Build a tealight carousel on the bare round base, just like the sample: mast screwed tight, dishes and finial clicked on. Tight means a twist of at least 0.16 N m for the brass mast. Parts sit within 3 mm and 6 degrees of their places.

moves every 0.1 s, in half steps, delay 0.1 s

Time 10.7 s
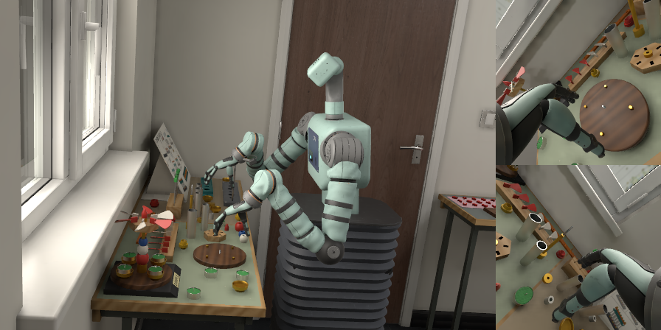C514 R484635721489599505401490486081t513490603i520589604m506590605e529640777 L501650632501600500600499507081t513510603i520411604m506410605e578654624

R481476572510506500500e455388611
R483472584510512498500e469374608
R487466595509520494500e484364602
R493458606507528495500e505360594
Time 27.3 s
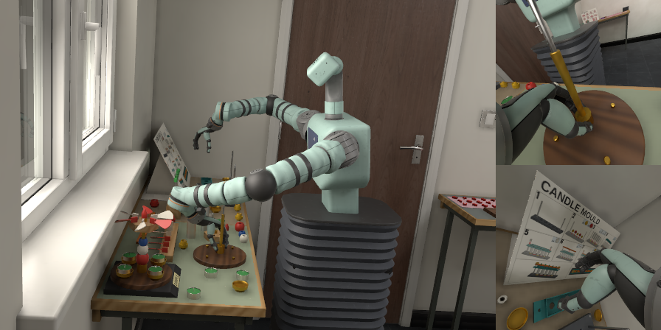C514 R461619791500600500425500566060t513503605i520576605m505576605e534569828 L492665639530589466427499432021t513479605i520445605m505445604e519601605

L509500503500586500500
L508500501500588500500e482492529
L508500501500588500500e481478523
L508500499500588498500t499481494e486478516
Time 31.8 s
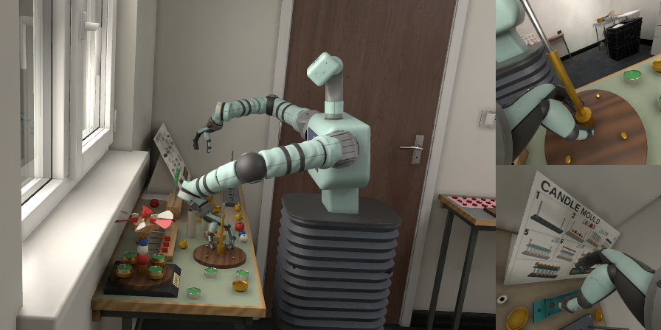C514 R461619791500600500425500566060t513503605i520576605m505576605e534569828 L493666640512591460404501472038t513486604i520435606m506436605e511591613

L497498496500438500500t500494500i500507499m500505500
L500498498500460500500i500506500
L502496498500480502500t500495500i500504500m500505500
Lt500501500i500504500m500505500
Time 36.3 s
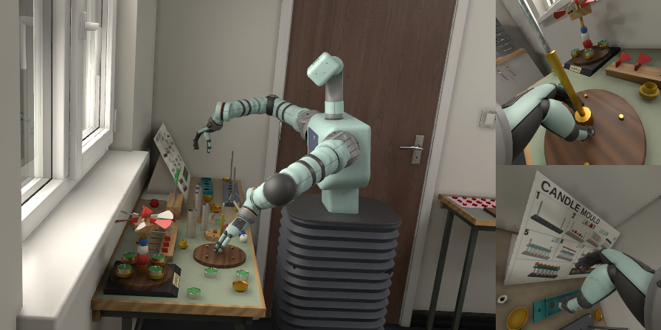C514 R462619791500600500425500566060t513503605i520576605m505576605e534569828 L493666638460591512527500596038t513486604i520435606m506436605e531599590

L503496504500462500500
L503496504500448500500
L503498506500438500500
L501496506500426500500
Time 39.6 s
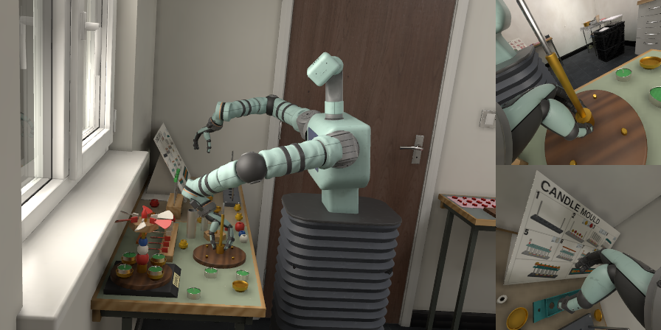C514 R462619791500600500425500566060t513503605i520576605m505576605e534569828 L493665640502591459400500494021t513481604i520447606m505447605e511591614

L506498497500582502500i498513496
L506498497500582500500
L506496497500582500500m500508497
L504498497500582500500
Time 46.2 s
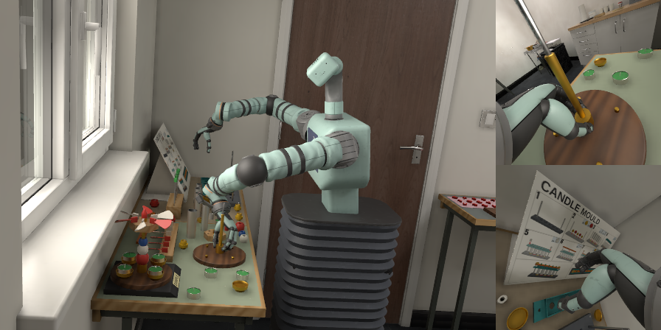C514 R461619791500600500425500566060t513503605i520576605m505576605e534569828 L493666639474591467421500561021t513480604i520447605m505447605e513594612

L505498495500582500500e525512464
L505498495500576500500t499482495m500509496
L505498495500568502500
L503498495500558502500
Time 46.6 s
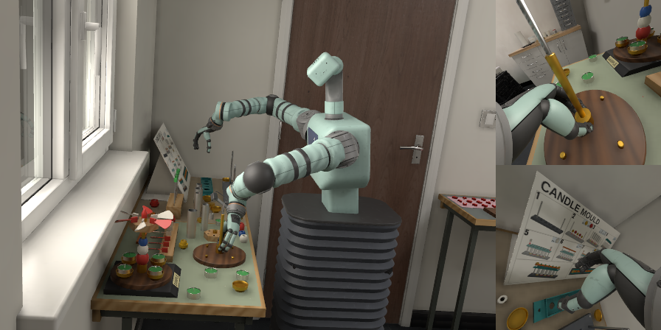C514 R461619791500600500425500566060t513503605i520576605m505576605e534569828 L493665639461591486465500594021t513480604i520446605m505447605e518597604

L503498495500550500500
L504498497500548500500
L504498497500548500500
L503498495502548500500
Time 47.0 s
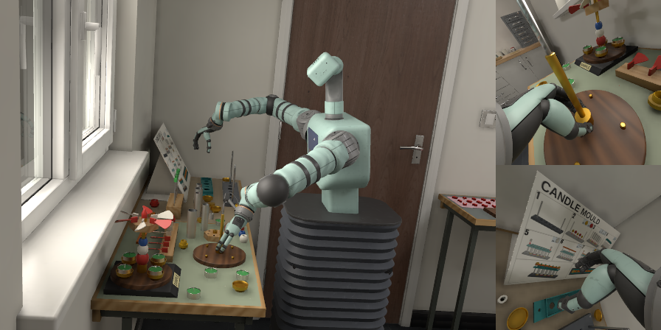C514 R461619791500600500425500566060t513503605i520576605m505576605e534569828 L493666639458591504509500600021t513480604i520446605m505446605e528601594

L503498495502550500500
L503498495500544500500
L504498497500532500500
L504498497502518500500
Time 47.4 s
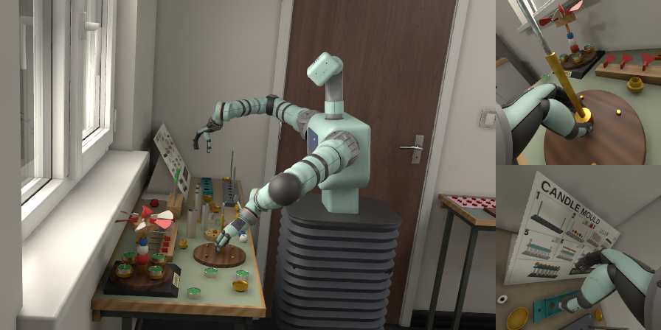C514 R461619791500600500425500566060t513503605i520576605m505576605e534569828 L492665639463591520548500588021t513480604i520446605m505446605e535597586

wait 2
Li499510497
Lt499492498i500505498m500504498
Lt500501500i499500500m500500501
Li499499500m500499500
Lt500502500i499499500m500499500
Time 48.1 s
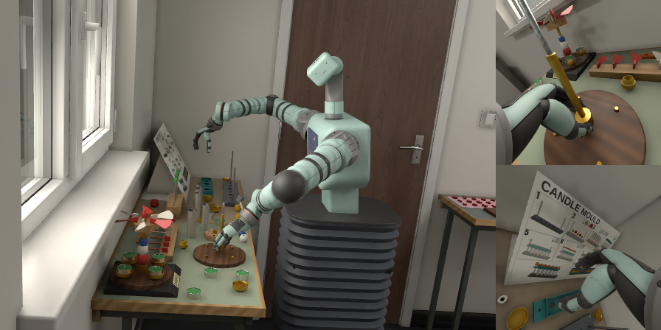C514 R461619791500600500425500566060t513503605i520576605m505576605e534569828 L492665639465591523555500584023t513481604i520445605m505445606e537595584

Lt500502500i500498500m500498499
Lt500503500i500497500m500497500
Lt500505500i500491500m500492500
Lt500503500i500493500
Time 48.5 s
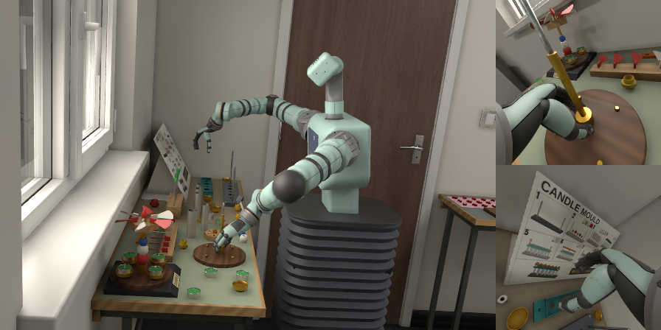C514 R462619791500600500425500566060t513503605i520576605m505576605e534569828 L493666639465591523555500584029t513484604i520442606m505442605e537595584

hold
hold
hold
hold
L502496500500488500500
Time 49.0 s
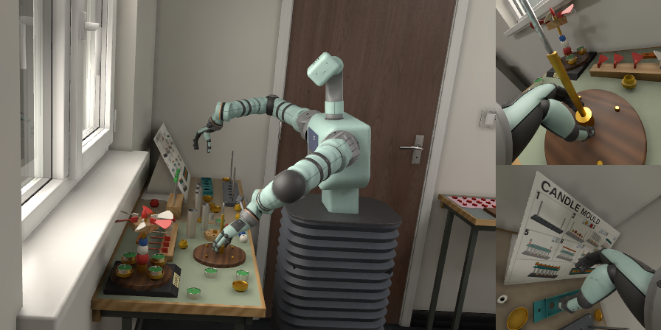C514 R461619791500600500425500566060t513503605i520576605m505576605e534569828 L493666639465591523554499584038t513486604i520436606m505436606e537595584

L504496501500468500500
L505498503500450500500t500499500
L503498504500440500500
L503498506498436500500e454524554
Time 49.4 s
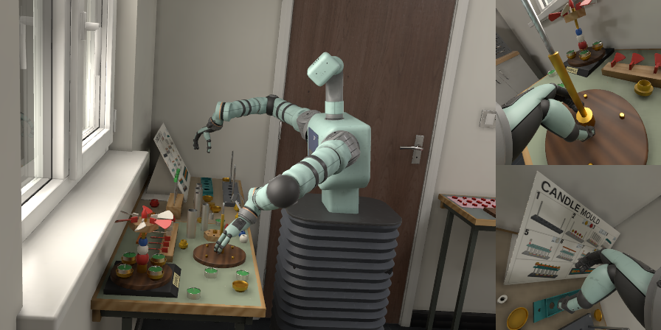C514 R462619791500600500425500566060t513503605i520576605m505576605e534569828 L493666639460591513529499596038t513486604i520435606m505436606e533600588

L503498506498434500500e441498560
L501498506500428500500e428462568
L501496506500416500500
L501494506500408500500
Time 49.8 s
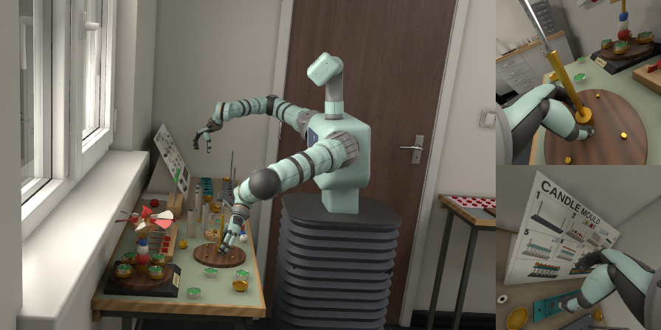C514 R461619791500600500425500566060t513503605i520576605m505576605e534569828 L493666639459591490475499597037t513485604i520435606m505436606e521599601

L501496504500408498500
L499496504500408498500
L499496504500408500500
L498498502502408500500
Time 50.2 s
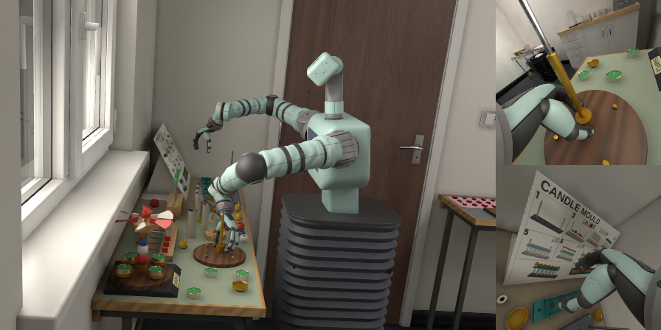C514 R461619791500600500425500566060t513503605i520576605m505576605e534569828 L493666640473591468423500564037t513485604i520435606m505436606e512591613

L496498501502404500500e499506504
L494496499500402500500
L496498499502402500500
L495498497502402500500
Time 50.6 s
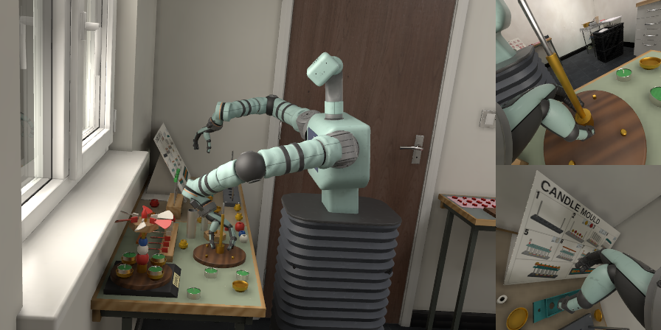C514 R461619791500600500425500566060t513503605i520576605m505576605e534569828 L493665640506591458401500485037t513485604i520435606m505436606e511591615

L497498494500404500500i500502500m500501500
L497498494500420500500t500495500i500506500m500506500
L499498496502442500500i500506500
L502498498502466502500i500507499m500506499e519516477
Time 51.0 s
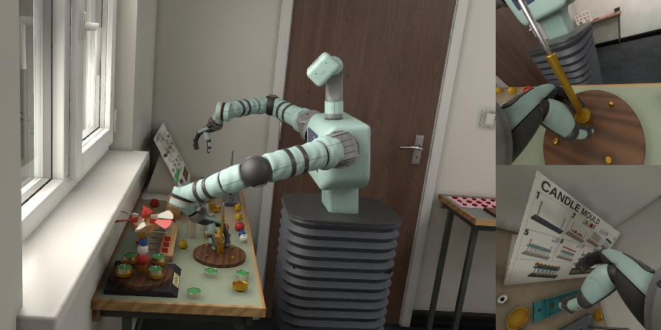C514 R462619791500600500425500566060t513503605i520576605m505576605e534569828 L492665640531590471431500427032t513483604i520439606m505439606e515592607

L502496500500488502500t500496500i500507499m500506499
L504498499t500501500i500506500m500505500
L504498499m500502500
Lt500494499i500501499m500501499
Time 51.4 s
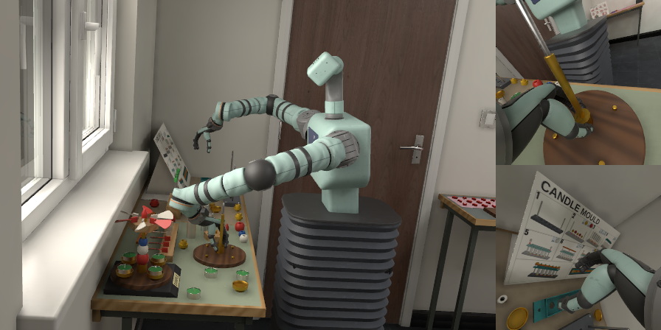C514 R462619791500600500425500566060t513503605i520576605m505576605e534569828 L492665640534591475439500421025t513482605i520446606m505444605e518593604

Lt501485497i499503498m500504498
Lt502479494i499506497m499507497
Li499507498m499508497
L504498501500510500500i499508498m500509497
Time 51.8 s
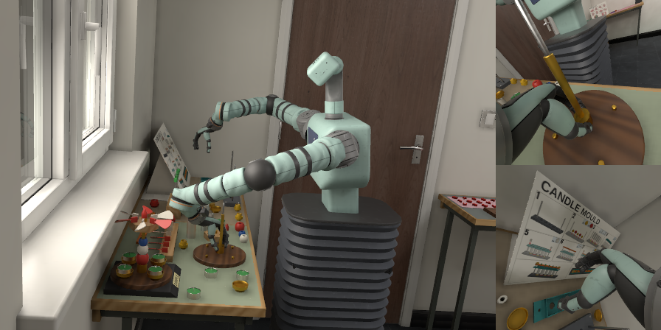C514 R461619791500600500425500566060t513503605i520576605m505576605e534569828 L492666640533591475439500421022t513479604i520446605m505444605e518593604

L504496501500528500500m500509497
L507496503500548500500t501482495
L507498503500568500500
L509498503500580500500
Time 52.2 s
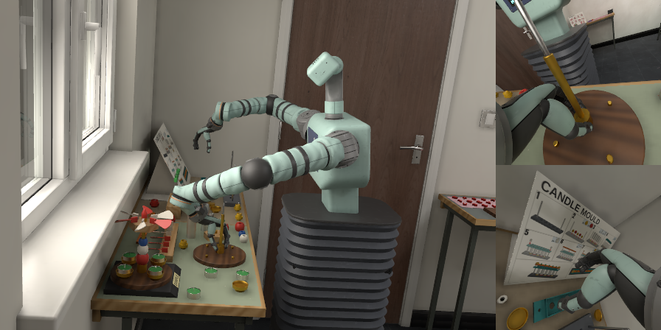C514 R461619791500600500425500566060t513503605i520576605m505576605e534569828 L492666640527591468424500435021t513479604i520446605m505445605e516593607

L508496501500584500500
L508496501500584500500
L510498500498584502500
L510498498500586502500
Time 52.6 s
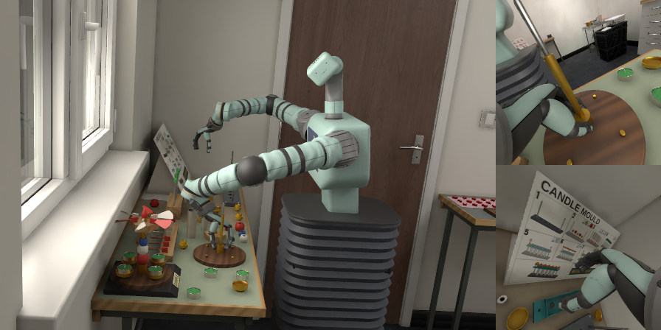C514 R461619791500600500425500566060t513503605i520576605m505576605e534569828 L493666640500591458400500500021t514480604i520447605m505446605e512593613

L510496496500586500500
L510498496498584500500t499480494m500507497
L508498497500584500500
L507498495500586500500
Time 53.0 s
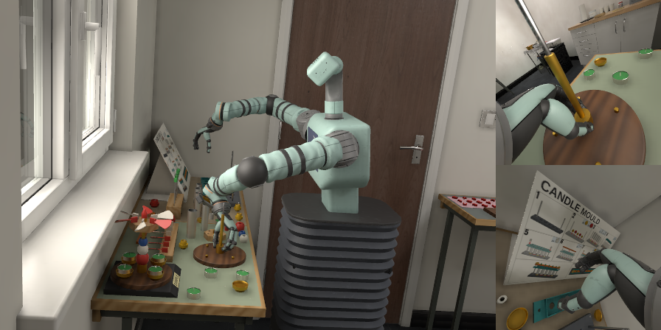C514 R461619791500600500425500566060t513503605i520576605m505576605e534569828 L493666640474591467421500561021t514480604i520447605m505446605e513594613

L507498495500586500500e519510467
L507498495500580500500t498481495e521504464
L507498495500570500500
L505496495500560500500
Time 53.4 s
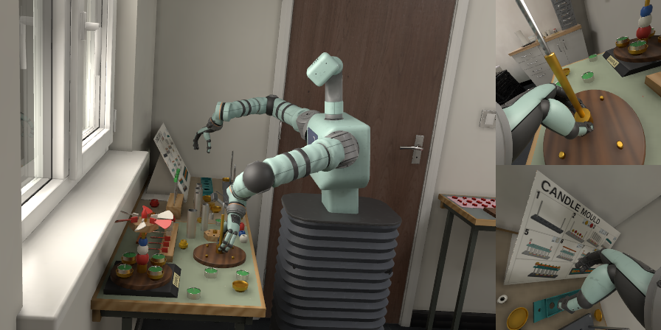C514 R461619791500600500425500566060t513503605i520576605m505576605e534569828 L493666639460591486465499594021t514480604i520446605m505446604e517596605

L505496495500550500500
L505498495500544500500
L505498495500542502500
L505498495500544502500
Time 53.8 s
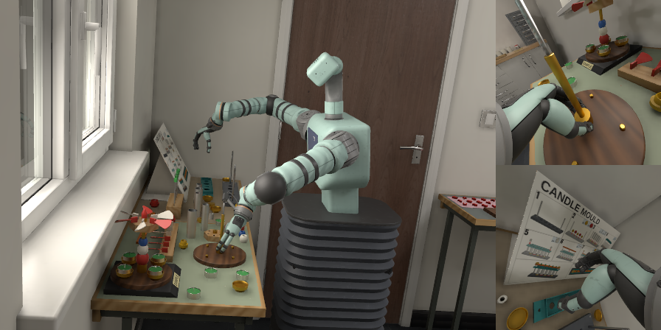C514 R461619791500600500425500566060t513503605i520576605m505576605e534569828 L493666639458591504508500600021t514479605i520446605m505445605e525600596

L503498495500550500500
L503498493500550500500
L503498493500542500500
L503498495500532500500t497481494
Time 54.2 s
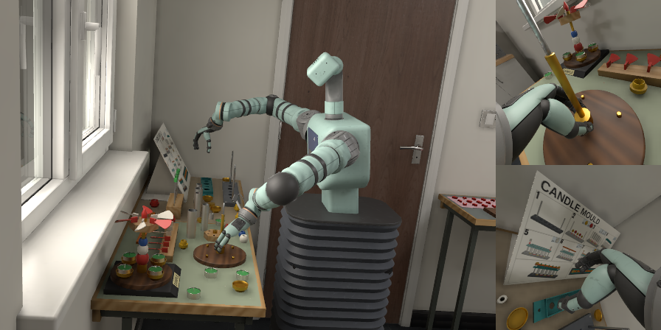C514 R461619791500600500425500566060t513503605i520576605m505576605e534569828 L493666639461591517539500592021t514479605i520446605m505445605e533598588

L504498497500520500500
L506498497500510500500
hold
L506498497502502500500
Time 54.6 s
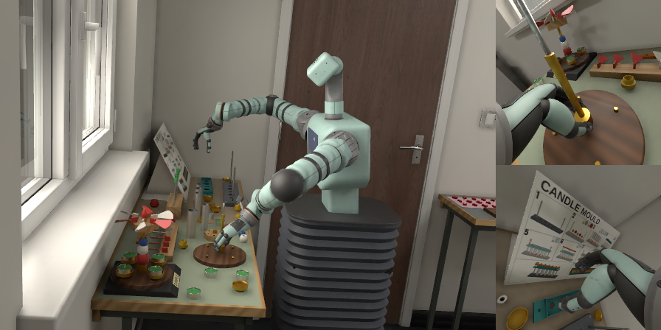C514 R461619791500600500425500566060t513503605i520576605m505576605e534569828 L493666639464591523554500584021t513479605i520446605m505445605e536594585

hold
L506498497500500500500
hold
L502498500
hold
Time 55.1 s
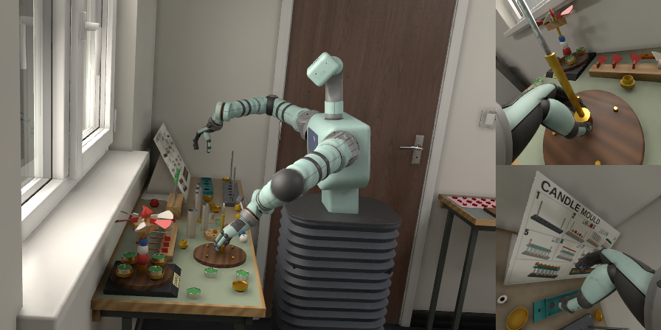C514 R461619791500600500425500566060t513503605i520576605m505576605e534569828 L493666639464590523555500584021t513479604i520446605m505445605e536594585

hold
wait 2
L502498500
hold
Lt500483494i499509497
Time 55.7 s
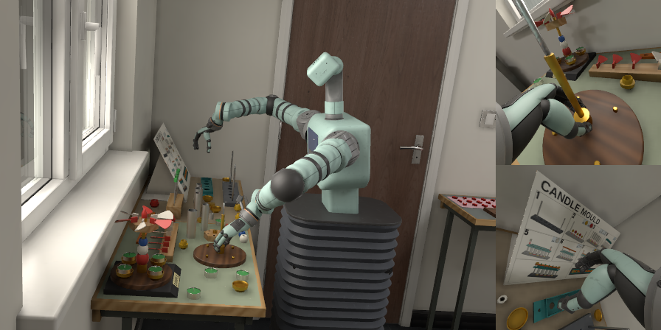C514 R461619791500600500425500566060t513503605i520576605m505576605e534569828 L492666639465591523555500584021t512479604i520446605m505444605e536594585

hold
Lt500488497i499506498m500506498
L504498497t500497500i499501500m500501500
L505498495t500501500i500499500m500499500
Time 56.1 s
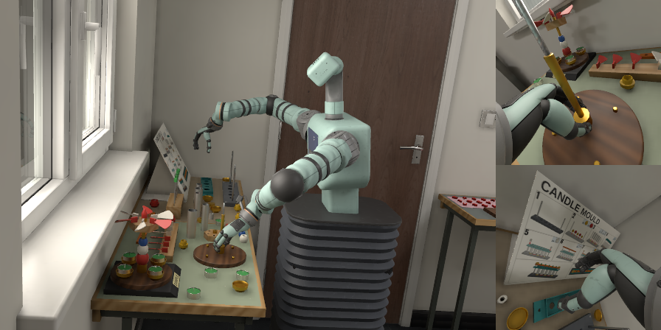C514 R461619791500600500425500566060t513503605i520576605m505576605e534569828 L492666639465591523555500584021t511479604i520446605m505444605e536594585

Lt500501500i500498500m500498500
Lt499501500i500498500m500498500
Lt499502500i500498500m500497500
Lt500506500i500493500m500494500
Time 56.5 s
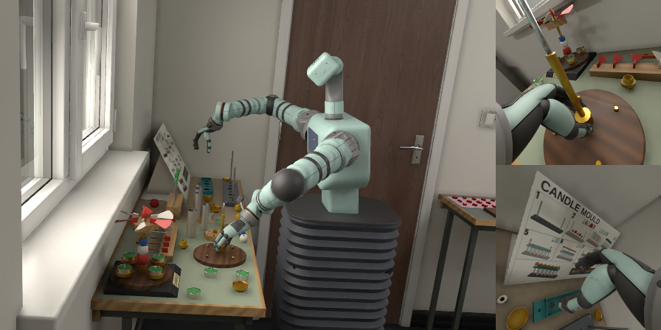C514 R461619791500600500425500566060t513503605i520576605m505576605e534569828 L493666639465591523555500584026t512481604i521444605m505442605e536594584

hold
L502496500t501503500
hold
hold
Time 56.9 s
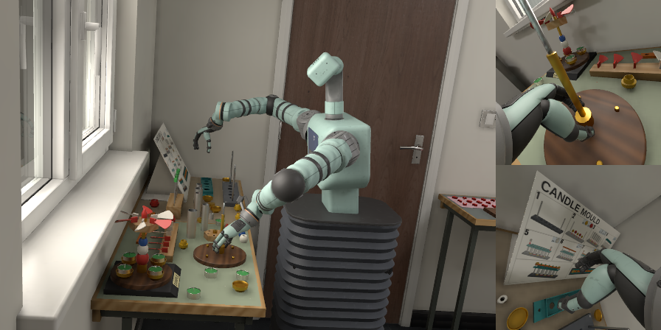C514 R461619791500600500425500566060t513503605i520576605m505576605e534569828 L493666639465591523555500584036t512486604i520437605m505437605e536594584

hold
L502498500500494500500
L504498501500476500500
L504498501500456500500t500499500
L503498504500442500500
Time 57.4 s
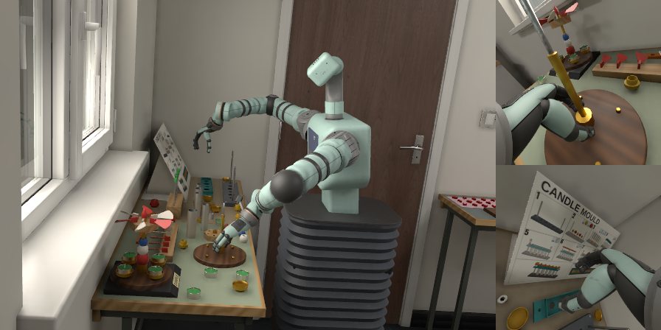C514 R462619791500600500425500566060t513503605i520576605m505576605e534569828 L493666639463591521547500588037t512486604i520436605m505436605e535596586

L503498504500436500500
L503498504498432500500e448510557
L503498506498428498500e432476568
L503496506500418498500e427450575
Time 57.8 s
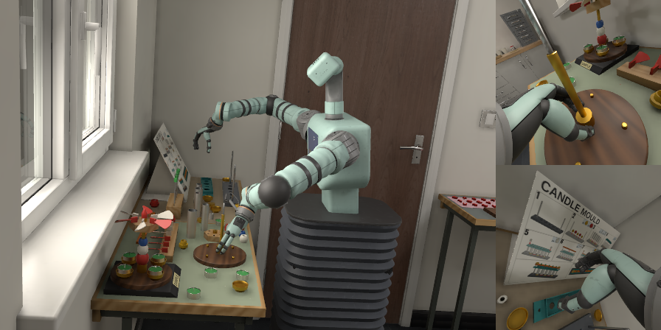C514 R461619791500600500425500566060t513503605i520576605m505576605e534569828 L493666639458591501502499600037t512485604i520436605m505436605e526602596

L501496504500408500500
L499496504498406500500
L499496504500408500500
L498496502500410500500
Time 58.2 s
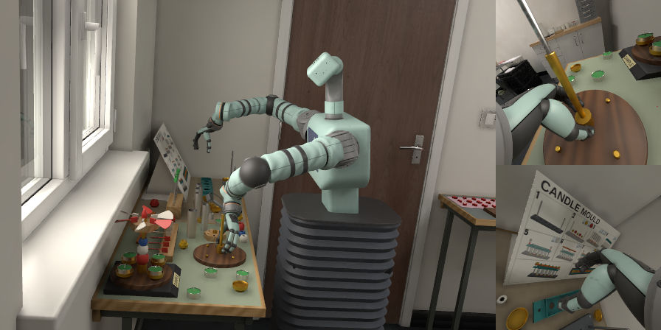C514 R461619791500600500425500566060t513503605i520576605m505576605e534569828 L493666639466590474439500579037t512485604i520436605m505436605e513592611

L498496502502410500500
L496496503502408500500e497502509
L496496501500414500500t500496500i500504500m500504500
L498498498500434500500t500495500i500505500m500505500
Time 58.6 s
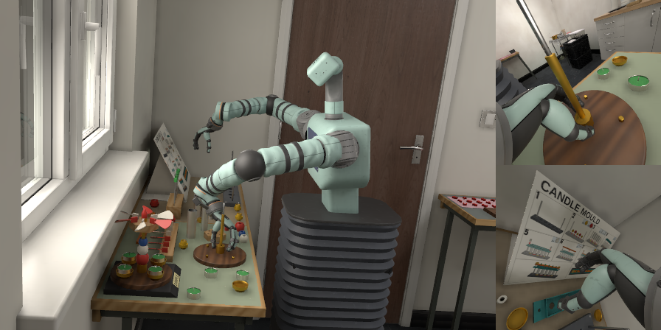C514 R461619791500600500425500566060t513503605i520576605m505576605e534569828 L493666640491591458402500520037t512485604i520436605m505436605e511590615

L500498498502458500500t500495500i500505500
L502498498502482500500t500496500i499505500m500505500
L504498497500496500500t500501500i500505500m500505500
Li500505500m500505500
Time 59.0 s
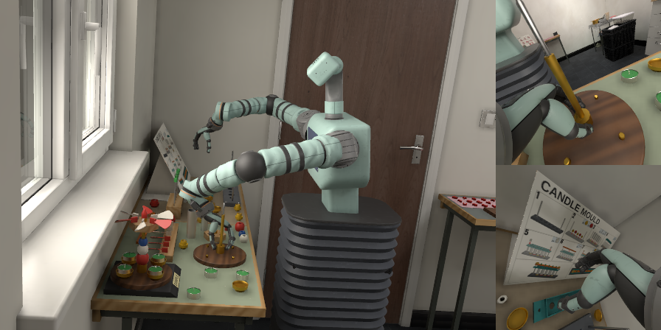C514 R461619791500600500425500566060t513503605i520576605m505576605e534569828 L493666640507591458401500485028t512481605i520441605m505441605e511590614

Li500505500m500505500
Li500505500m500499500
Lt501497500i500501500m500501500
Lt501489498i499503498m500504498
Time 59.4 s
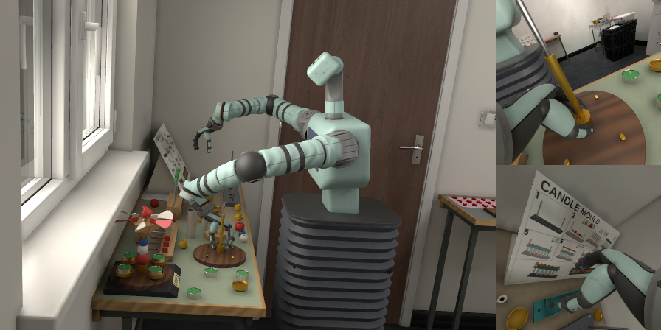C514 R462619791500600500425500566060t513503605i520576605m505576605e534569828 L493666640507591458401500485025t512483605i520447606m505445606e511590614

L502498498500506500500t502484497i499506498m500507498
L504498499500522500500
L506498499500540500500t501486497i499507498m499507498
L506498497500562500500
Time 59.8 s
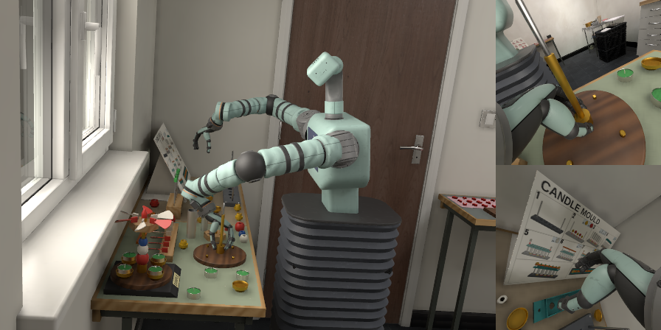C514 R461619791500600500425500566060t513503605i520576605m505576605e534569828 L493666640504591458400500492022t513481605i521447605m506446605e511590614

L508498497500578500500
L508498497500584500500t500484496i498508498m500507497e505512491
L507498495500584500500t499481495m500508497e511516482
L507498495500586500500t499480494i498509497e516516475
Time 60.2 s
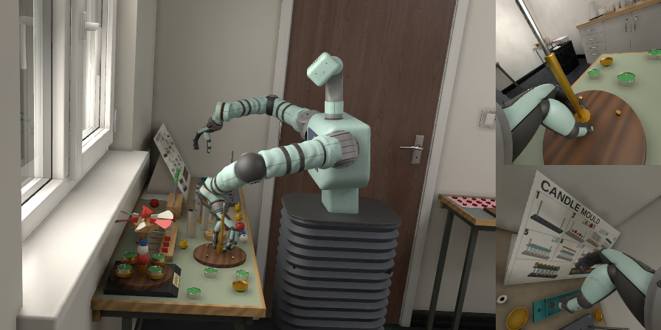C514 R461619791500600500425500566060t513503605i520576605m505576605e534569828 L493666639478591464415500553021t514481605i520448605m505447605e511591614

L507498495500586500500e523520466
L507498493500584500500e529524457
L505498493500580500500t498480494e531516454
L505498495500568500500
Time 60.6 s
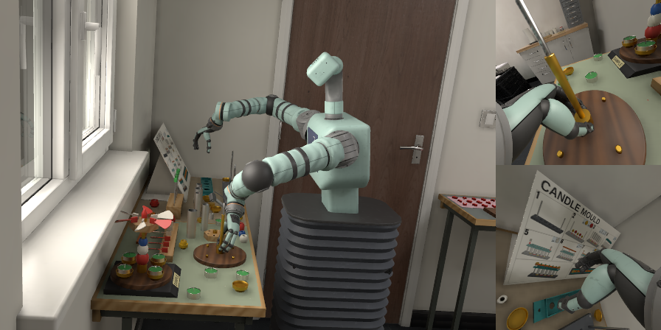C514 R461619791500600500425500566060t513503605i520576605m505576605e534569828 L493666639460591485466500594021t514481605i520448605m505447605e516595607

L505498495500556500500
L505498495500548500500
L505498495500546500500
L503498495500548500500
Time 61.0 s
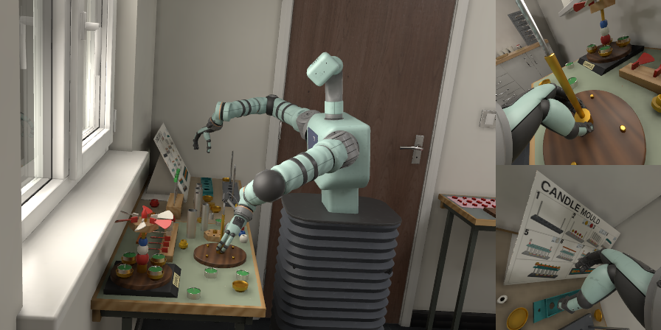C514 R461619791500600500425500566060t513503605i520576605m505576605e534569828 L493666639458591503508500600021t514480605i520447605m505447605e524599597

L503498493500550500500t497481495
L503498493500550500500
L503498493500546500500
L503498495500532500500
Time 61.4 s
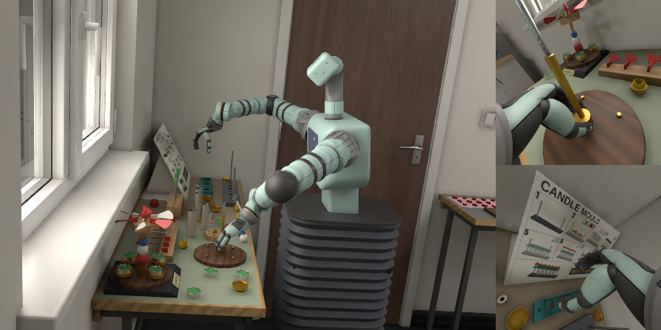C514 R461619791500600500425500566060t513503605i520576605m505576605e534569828 L493666639462591518544500590021t513480605i520447605m505446605e532597588

L503498495502518500500
L505498495502508500500
hold
L504498497
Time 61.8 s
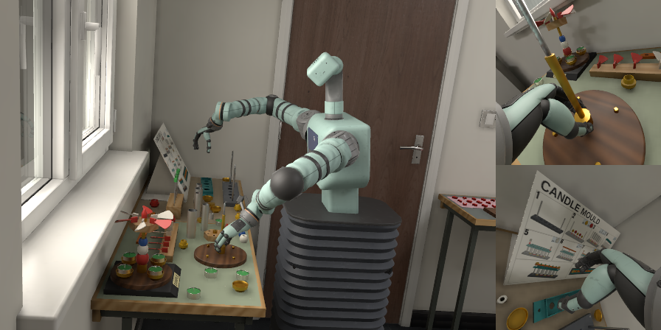C514 R461619791500600500425500566060t513503605i520576605m505576605e534569828 L493666639465591523555500584021t513480605i520447605m505446605e535593585

Lt497481494
L504498499500500500500
hold
L504498497
